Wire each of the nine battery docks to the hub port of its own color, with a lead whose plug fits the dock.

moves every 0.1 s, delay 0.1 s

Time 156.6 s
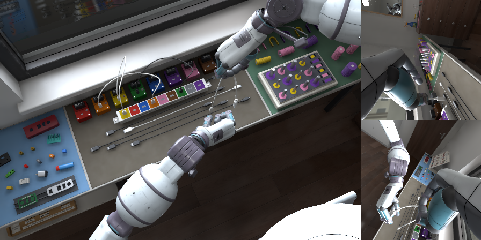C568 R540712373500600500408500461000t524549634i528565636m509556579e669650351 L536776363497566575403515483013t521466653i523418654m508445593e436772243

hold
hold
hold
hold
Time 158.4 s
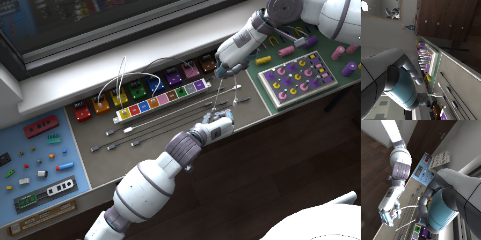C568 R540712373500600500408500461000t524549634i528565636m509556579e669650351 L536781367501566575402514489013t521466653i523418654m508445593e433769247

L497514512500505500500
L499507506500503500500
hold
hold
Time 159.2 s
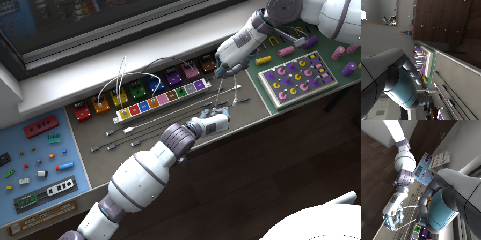C568 R540712373500600500408500461000t524549634i528565636m509556579e669650351 L535787373506566575401513496013t521466653i523418654m508445593e429764252

L502504509i500504500
L500503506t500497500i501504500
L500501503t500497500
Lt500497500i501504500
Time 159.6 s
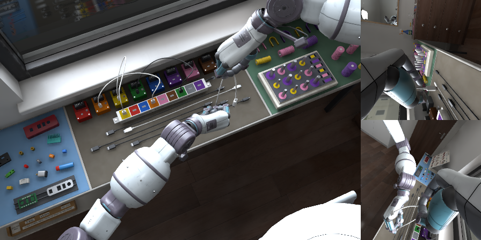C568 R540712373500600500408500461000t524549634i528565636m509556579e669650351 L536789376507566575401514497006t522461653i523422655m508445593e431764254

L500500501t500497500i500503500
Lt500497500i500503500
Lt500497500i500504500
Lt499497500
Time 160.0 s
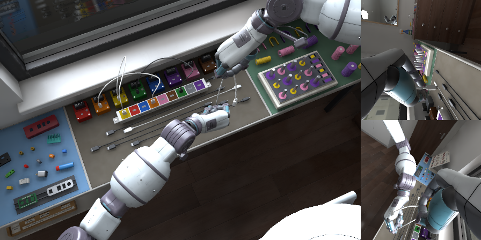C568 R540712373500600500408500461000t524549634i528565636m509556579e669650351 L536789377507566575401514497001t522457653i524426655m508445593e431764255

Lt499497500i500504500
Lt499497500i500504500
Lt500496500i500504500
Lt500496500i500504500
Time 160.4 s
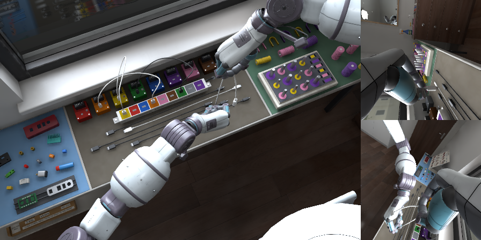C568 R540712373500600500408500461000t524549634i528565636m509556579e669650351 L536789377507566575401514497000t521454653i524431655m508445593e431764255

Lt500495500i501505500
Lt500494500i501506499
Lt501496499i501504499
R500501502 L498499501500499500500t500491497i501509497m500500497
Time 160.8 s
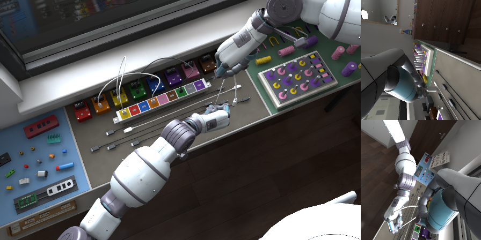C568 R540712373500600500408500461000t524549634i528565636m509556579e669650351 L536789377507566575401514497000t521453654i525432656m508445593e431764255

R499506509499500502500 L491494506500495500500t500493498i501508498m500501496
R497512517498499504500 L483487511501491500500e508511493
R496519526498499505500 L475480518502487500500m500500496
R495522533498499505500 L469476522503483501500
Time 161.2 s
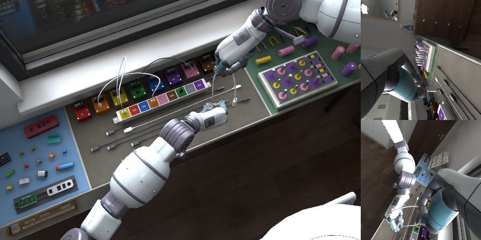C568 R540715376497600499408497460000t524549634i528565636m509556579e668653352 L532786379502565576402514490000t521453654i525433656m508446590e432766253

R495523536497499506500e489517511 L465474527503482502500t500491498i501508498m500500497
R494525536497499507500e487517511 L465478529502483502500t501490497i502509497m500500497
R494525536498499507500e486519511 L466484535502486501500t501489497i502510497m500500497
R494524536498499506500e485521512 L467492540502489501500t501488496m500499497
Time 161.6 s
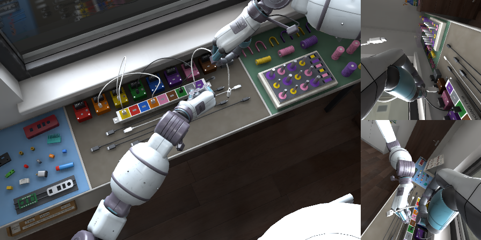C568 R537725391489599494410487459000t524549634i528565636m509556579e663661357 L517777390483563576406513467000t521454655i525434655m508446586e438771254

R495526535497500506500e484522512 L471503543t500487496i501509497
R494525535497500506500e483524512 L475513543501497501500
R494520534498499506500e483529510 L479519539
R495522531498499506500e482533510 L485531530
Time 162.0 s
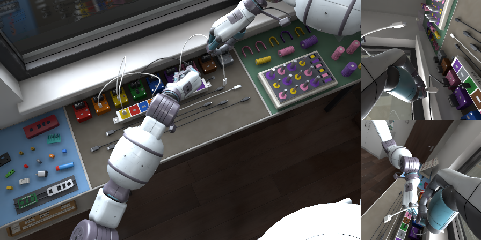C568 R534734406479597490412477459000t524549634i528565636m509556579e656670362 L504777408474562574410513458000t521455655i525435655m508445583e440768262

R496522529499500506500e483535508 L489537520
R496518527499500505500e483535506 L494538512
R497515522499500504500e484530505 L497533506
R497512516499500503500e487520504 L499526502
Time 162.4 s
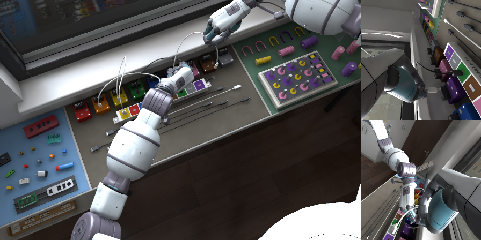C568 R532743418471595486415468458000t524549634i528565636m509556579e648685365 L499791418474561574410513458000t521455655i525435655m508445583e442767266

R498506508 L500514500m500500499
Lt500488497i501507498
Lt500489497m500500501
Lm500501502
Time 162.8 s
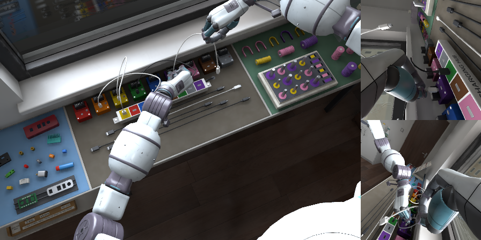C568 R531746423469594485416465459000t524549634i528565636m509556579e644690367 L499798418474561575410513458000t521455655i525435655m508445582e444768266

hold
Lm500500502
hold
R500500500 L500500501
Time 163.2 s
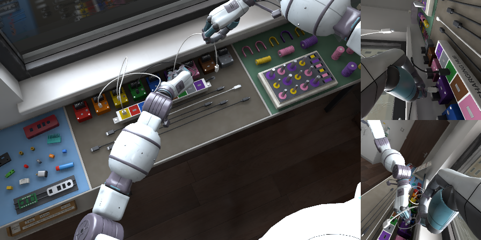C568 R531746423469594485416466459000t524549634i528565636m509556579e645690366 L499798418474561575410513458000t521454655i525434655m508446584e444768265

hold
L500500500
hold
hold
